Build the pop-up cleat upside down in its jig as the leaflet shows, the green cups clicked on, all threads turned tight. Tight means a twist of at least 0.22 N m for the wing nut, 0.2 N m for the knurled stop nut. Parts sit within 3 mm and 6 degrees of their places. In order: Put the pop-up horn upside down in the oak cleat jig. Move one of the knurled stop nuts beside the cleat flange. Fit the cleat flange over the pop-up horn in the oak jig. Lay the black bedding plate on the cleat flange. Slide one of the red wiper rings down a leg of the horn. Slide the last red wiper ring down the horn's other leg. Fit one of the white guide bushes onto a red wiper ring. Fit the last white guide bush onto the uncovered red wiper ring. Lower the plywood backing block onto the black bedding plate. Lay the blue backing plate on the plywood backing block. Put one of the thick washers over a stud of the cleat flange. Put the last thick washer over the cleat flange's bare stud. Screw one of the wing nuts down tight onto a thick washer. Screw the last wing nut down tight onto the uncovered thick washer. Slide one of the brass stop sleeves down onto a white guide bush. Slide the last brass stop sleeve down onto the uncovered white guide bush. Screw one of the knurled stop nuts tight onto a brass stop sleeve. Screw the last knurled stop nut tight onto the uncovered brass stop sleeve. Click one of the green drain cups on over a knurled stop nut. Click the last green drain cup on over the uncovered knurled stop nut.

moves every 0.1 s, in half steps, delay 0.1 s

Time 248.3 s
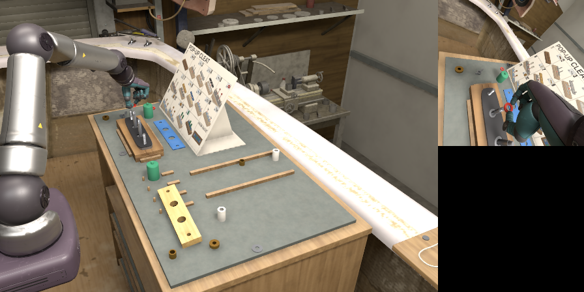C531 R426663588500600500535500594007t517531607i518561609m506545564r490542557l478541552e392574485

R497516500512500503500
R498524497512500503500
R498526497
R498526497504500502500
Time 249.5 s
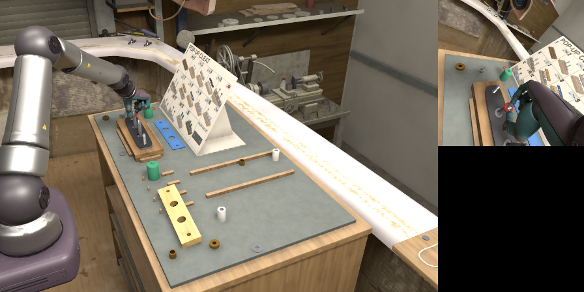C531 R426674588497600505535496594007t518531607i518561608m506545564r490542558l478541553e396577487

R500550497
R498544497
R498532497
hold
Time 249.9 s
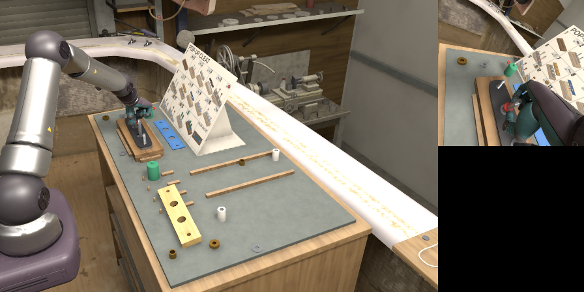C531 R426681588493600503535500594007t518531607i518561608m506545564r490542558l478541553e399580490

R499508498
hold
hold
hold
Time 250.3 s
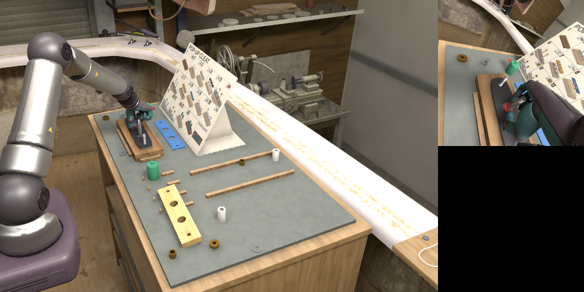C531 R426684588493600503535500594007t518531607i518561608m506545564r490542558l478541553e400581491

R499498496t500502499i501495498
Rt500501499i500498499
Rt500499500i500501500
Rt500496501i500503500
R499498498t499494500i499505500
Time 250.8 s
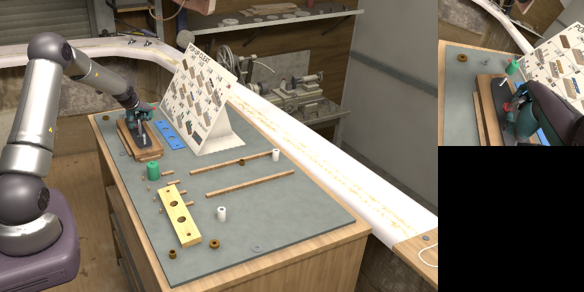C531 R426684588493600503535500594008t518530607i518562608m506545564r490542558l478541553e400581491

Rt499493501i499508500m500499505r500498503l500500502
Rt499496499m500499507r500499504l501498505
Rm500499507r500500504
Rt500500499m500500505r500500503l500500503
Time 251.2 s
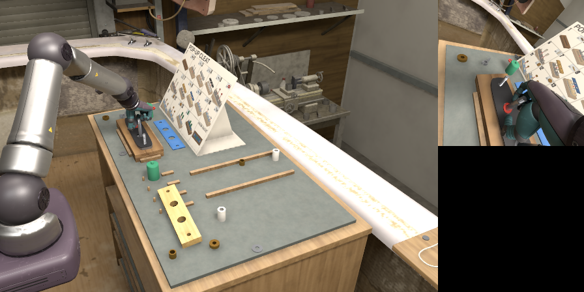C531 R426684588493600503535500594019t517523607i517570608m506544570r490541561l478540556e400581491

Rm500500503l500500502
R499494496m500500502r500500502
R499474496r500500502
R499446496l501500501e485480486
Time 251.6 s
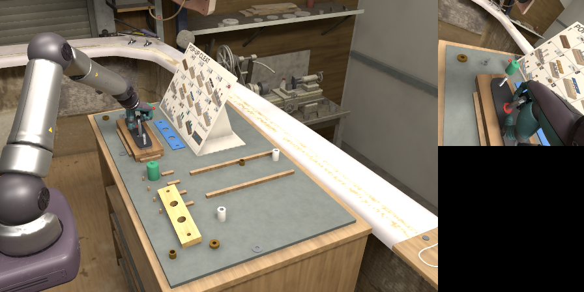C531 R426684588493600503535500594019t517523607i517570608m506543574r490541564l478540558e400581491

R499408498499500498500e471468474
R499382498496500495500r500499501l500499501
R497376500496500491500
R496392498495500486500
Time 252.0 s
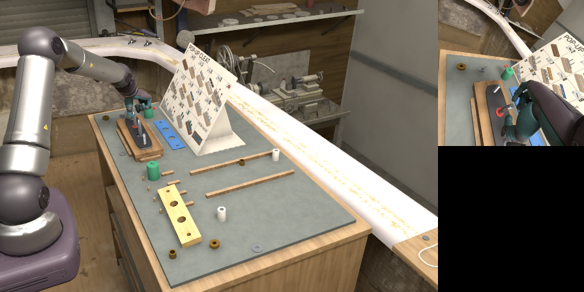C531 R426671588494600502535500594019t517523607i517570608m506543574r490541566l478539560e396577487

R496426498
R498460497
hold
hold
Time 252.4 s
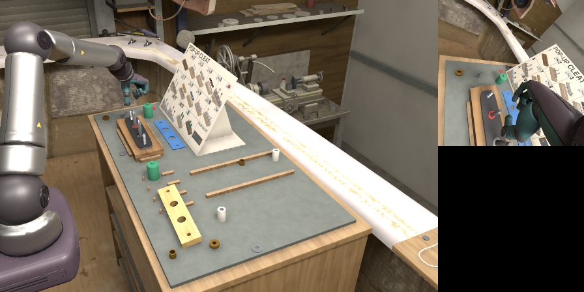C531 R426659588500600500535500594019t517523607i517570608m506543574r490540566l478539560e391573484

hold
B500501500
B500506500
B500516500
B500529500
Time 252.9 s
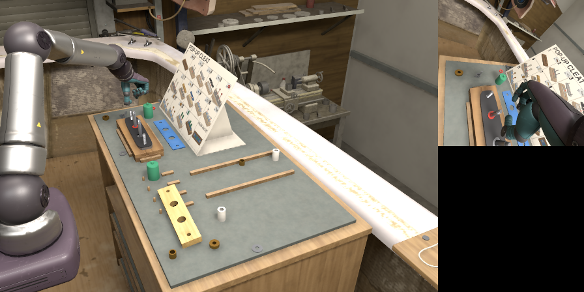C531 R425659588500600500535500594019t517523607i517570608m506543574r490540566l478539560e391573484

B500540500
B500549500
B500555500
B500559499
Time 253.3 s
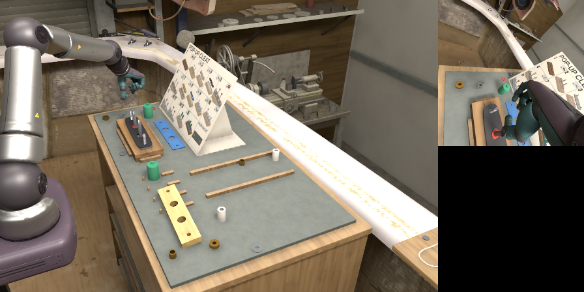C531 R419659602500600500535500594019t517523607i517570608m506543574r490540566l478539560e385574498

B500561499
B500560500
B500557500
B500551500
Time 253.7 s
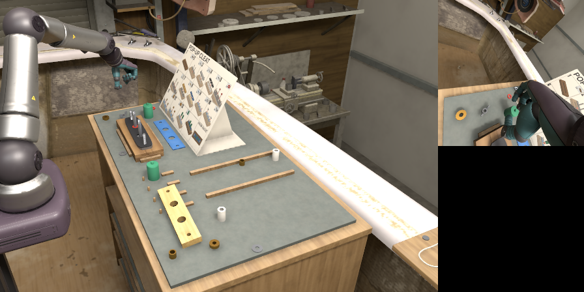C531 R410659622500600500535500594019t517523607i517570608m506543574r490540566l478539560e374573520

B500542500
B500532500
B500521500
B500510500
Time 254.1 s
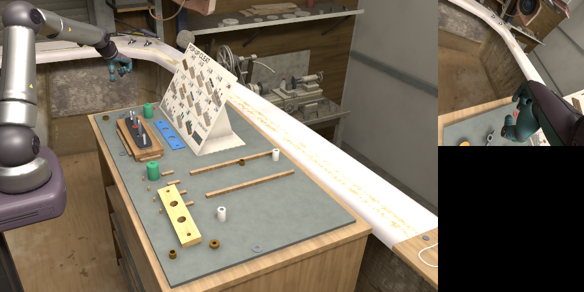C531 R401659642500600500535500594019t517523607i517570608m506543574r490540566l478539560e367573537

hold
hold
hold
hold
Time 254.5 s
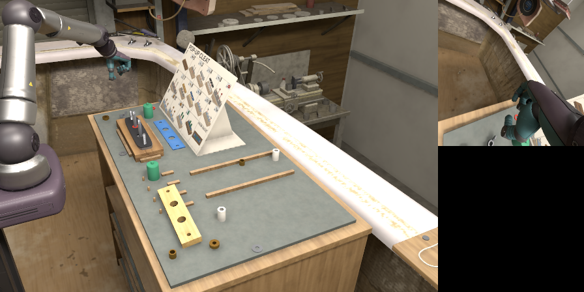C531 R401659644500600500535500594019t517523607i517570608m506543574r490540566l478539560e366573539

hold
hold
hold
R513494498500506500500
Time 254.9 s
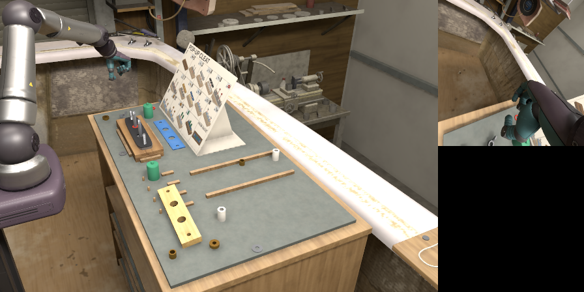C531 R400659644500600500535500594019t517523607i517570608m506543574r490540566l478539560e366573540

R529496499500512500500
R558520502500524500500
R584550503500532500500
R602576504500540500500
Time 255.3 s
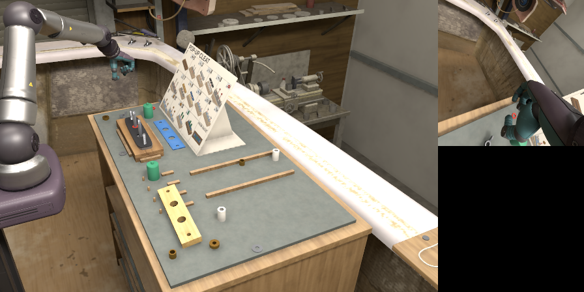C531 R404659644500600500540500592019t517523607i517570608m506543574r490540566l478539560e366574541

R612588504502544499500
R612592504502546499500
R607590503502544499500
R582580504502534499500
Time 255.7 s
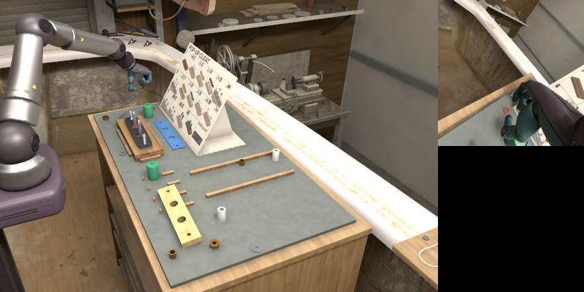C531 R423674645500600500562500579019t517523607i517570608m506543574r490540566l478539560e368584550

R556570501502522499500
R529546499
hold
R503506498500502500500
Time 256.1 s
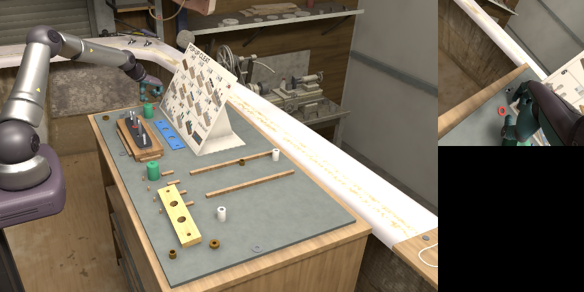C531 R432685646500600500571500570019t517523607i517570608m506543574r490540566l478539560e370595556

hold
hold
hold
R498516497
R499532498
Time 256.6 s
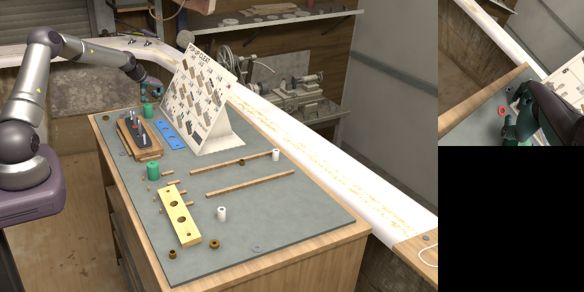C531 R432685646500600500572500570019t517523607i517570608m506543574r490540566l478539560e370596557

R498546497
R499548498
R499540498
R499530496
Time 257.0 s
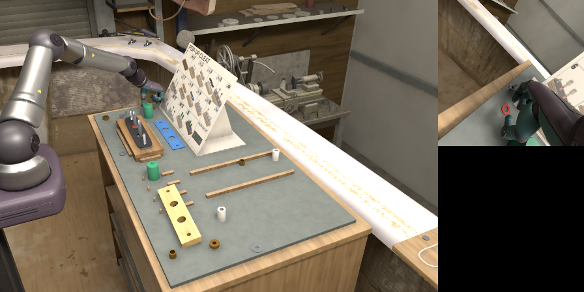C531 R432691646500600500572500570019t517523607i517570608m506543574r490540566l478539560e371599558

R500518497
hold
R500504497500500500500
Rm500501501
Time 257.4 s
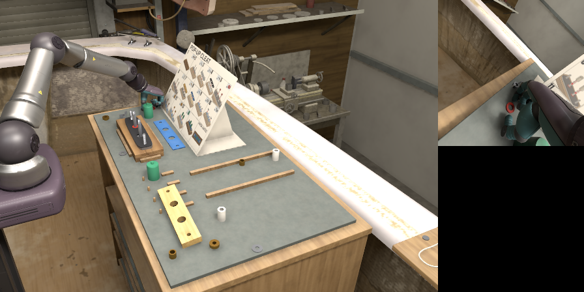C531 R432695646500600500572500570019t517523607i517570608m506543574r490540566l478539560e371601559

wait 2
Rt500505500i500495500
hold
Rt501504500i501495500
Rt501502500i501495501
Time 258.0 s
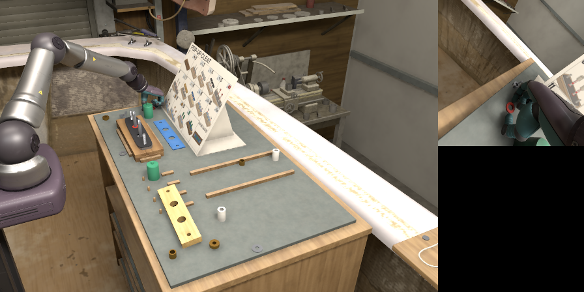C531 R432695646500600500572500570015t517525607i517568607m506544575r490540566l478539560e371601559

Rt500502500
Rt500502500i500495500
Rt500503500i500495500
Rt500500499i500499499
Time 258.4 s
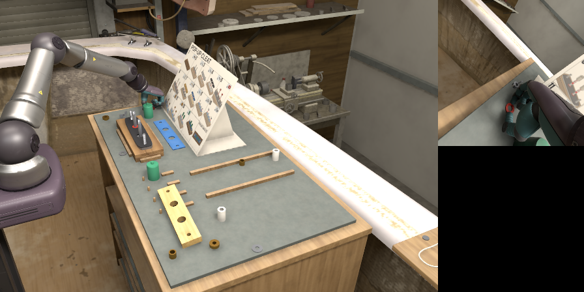C531 R432695646500600500572500570009t517529607i518562608m506544575r490540566l478539560e371601559

Rt500502498i500497498m500499498r500500498l501501498
Rt501503498i501497498m500500497r500500497
R500494497t501504499i501496499m500500497r500500497l501501497
R500486497t500503499m500500497r500500497
R499470498m500500497r500500497l501500498
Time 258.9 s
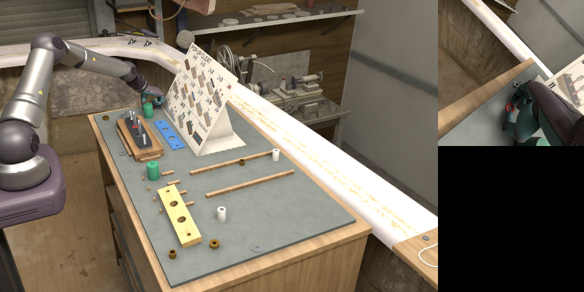C531 R432695646500600500572500570008t518530607i518562608m506544572r490540563l479540558e371601559

R499448498m500500497r500500497l500500498
R498424494
R499402488m500500497r500501498l500500498
R499396468
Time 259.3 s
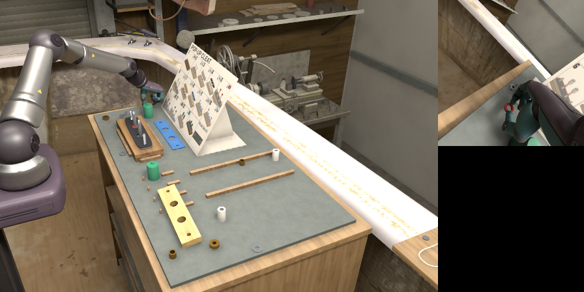C531 R432689646500600500572500570007t518530607i518562608m506544568r490540560l479540555e371598558

R499398438500502500500m500500497r500501498l500501498e478420449
R500416403500504500500
R502436372
R501454353500504500500
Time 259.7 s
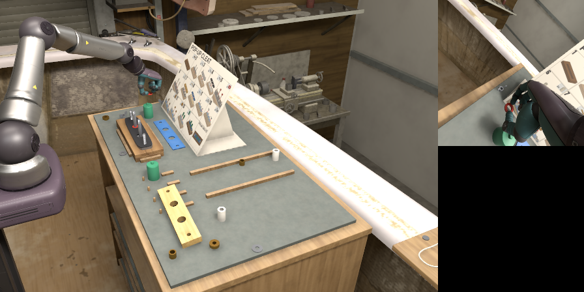C531 R432675641500600500572500570007t518530607i518562608m506544565r490541558l478540553e368585550

R501466343500506500500
R499470341
R500472338497506500500
R500470338
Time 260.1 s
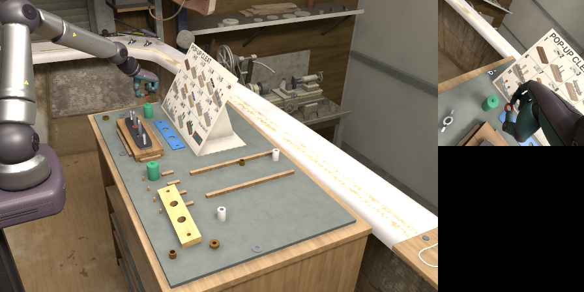C531 R432668619500600501574499568007t518530607i518562608m506544565r490541558l478541552e365570536

R500470338498506501500
R499472341
R501472343500506500500
R501484360
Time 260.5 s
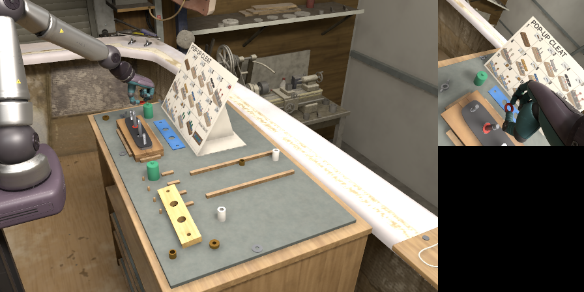C531 R432663590500600500576499565007t518530607i518562608m506544565r490541558l478541552e364559518

R499504391
R499516428498502501500
R500516463
hold
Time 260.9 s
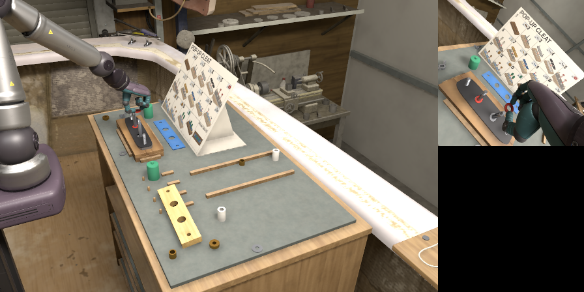C531 R432661573501600501577499564007t518530607i518562608m506544565r490541558l478541552e364553505

R500502493
hold
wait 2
R500510503506500501500
R502520506511500504500
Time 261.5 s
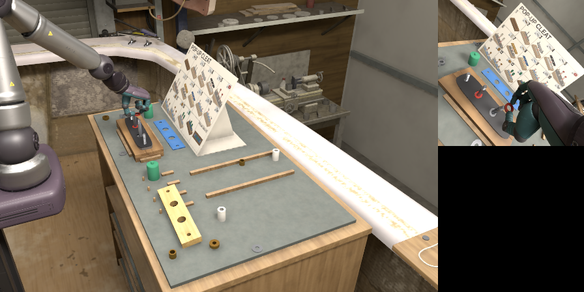C531 R432663570500600500577500564007t518530607i518562608m506544565r490541558l478541552e364553504

R502528506
R504528502
R500526500
R499526498503500500500
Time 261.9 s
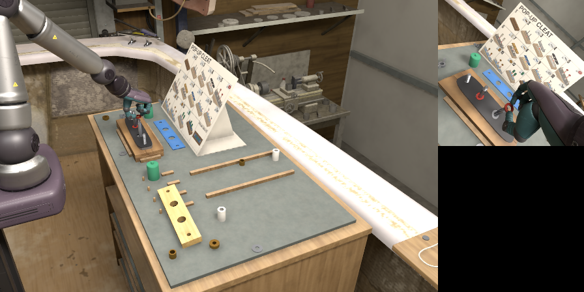C531 R432666571498600504577499563007t518530607i518562608m506544565r490541558l478541552e369553505

R499524498
R500524497
R500522497
R500526497
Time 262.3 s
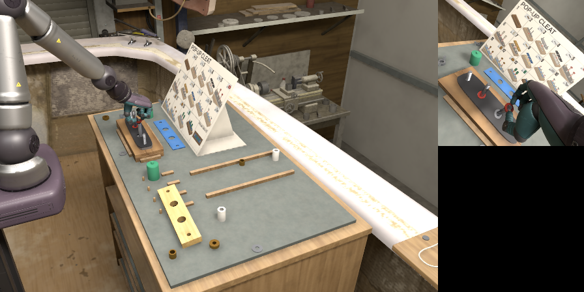C531 R432671571498600505577498563007t518530607i518562608m506544565r490541558l478541552e372554507

R499532498501500504500
R500542497502500506500
R500548497
R500550497t499502498i501495497m500501500r500501500
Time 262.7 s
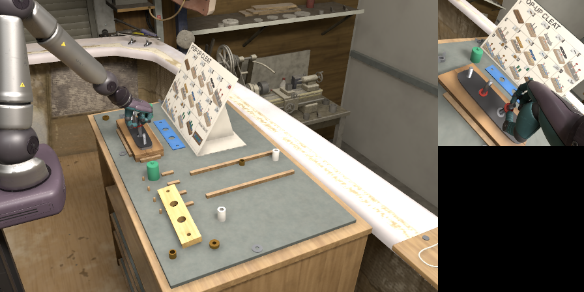C531 R432676571497600506577499563007t518531607i518562608m506544565r490541558l478541552e376555510

R499544498
R498534497
R498520497
hold
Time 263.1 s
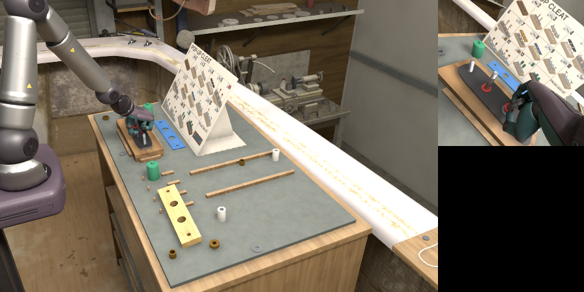C531 R432682571495600506577500563008t517531607i518562608m506545565r490542558l478541552e383557514

hold
hold
Rt499501499i500496498
Rt500501500i500499500
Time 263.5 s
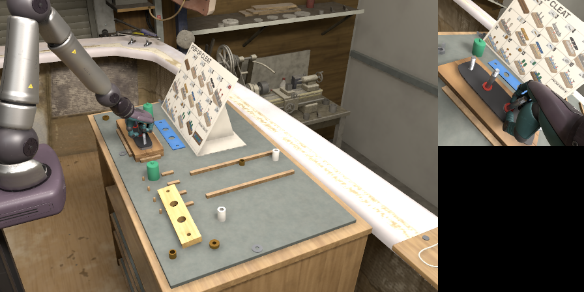C531 R432684571495600506577499563008t517531607i518562608m506545565r490542558l478541552e383558515

Rt500499500i500501500
Rt500496501i500503500
Rt500494500i500506500
Rt500494501i499508500m500499504r500498503l501499502
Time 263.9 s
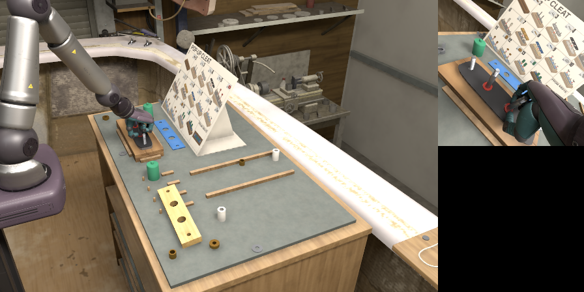C531 R432684571495600506577500563008t517530607i518562608m506545565r490542558l478541552e383558515

Rt500496499m500499507r500497504l501498503
Rm500499507r500499506l500499505
Rm500500505
Rr500501503l500500503
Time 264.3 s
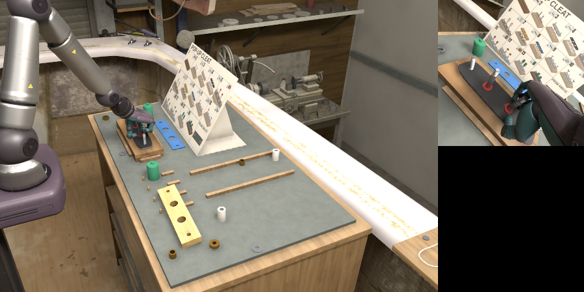C531 R432684571495600506577500563019t517523606i517571608m506544571r490540562l479539556e383558515

R500494497r500500502
R500478497m500500501r500500502l501500501
R499452498
R499418498497500500500l500500501
